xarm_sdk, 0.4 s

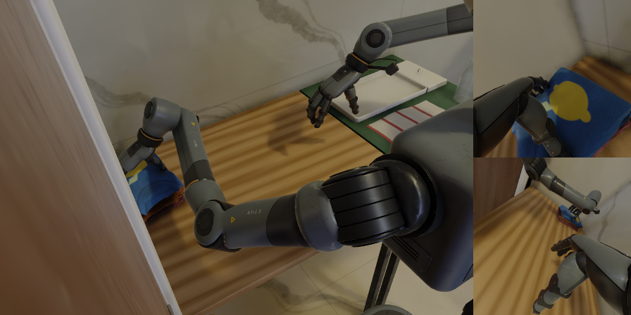R 474 -77 144, 0 -2 -100, 22 98 -2, 96, tips 17 -13 122, 29 106 124, 6 107 125, -18 107 121. L 646 460 57, 4 0 -100, -2 -100 0, 96, tips 17 25 116, 31 -119 115, 6 -121 116, -19 -120 113. Base. Camera -166 512 766, 69 -30 -66, -47 -88 -10
right.set_servo_cartesian([474.3, -76.8, 144.3, -178.6, 0.1, 167.5])
right.set_gripper_position(850)
right.move_thumb(16.7, -13.0, 121.8)
right.move_index(29.0, 105.6, 123.6)
right.move_middle(5.6, 106.8, 125.0)
right.move_ring(-18.0, 107.0, 121.2)
left.set_servo_cartesian([646.3, 460.2, 57.3, 179.9, -2.5, -1.0])
left.set_gripper_position(850)
left.move_thumb(16.9, 24.6, 116.1)
left.move_index(30.6, -119.3, 114.8)
left.move_middle(5.6, -120.9, 115.6)
left.move_ring(-19.4, -120.3, 112.5)
base.move(0.0, 0.0, 0.0)

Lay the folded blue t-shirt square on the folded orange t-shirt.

right.set_servo_cartesian([474.6, -76.3, 143.8, -178.5, 0.1, 167.5])
right.move_thumb(16.8, -13.1, 122.1)
right.move_index(29.0, 105.0, 123.9)
right.move_middle(5.6, 107.0, 125.0)
right.move_ring(-17.9, 106.5, 120.9)
left.set_servo_cartesian([646.9, 461.1, 59.8, 179.9, -2.4, -1.0])
left.move_thumb(16.9, 28.6, 114.1)
left.move_index(30.2, -119.2, 114.8)
left.move_middle(5.6, -120.8, 116.3)
left.move_ring(-19.7, -119.8, 113.3)
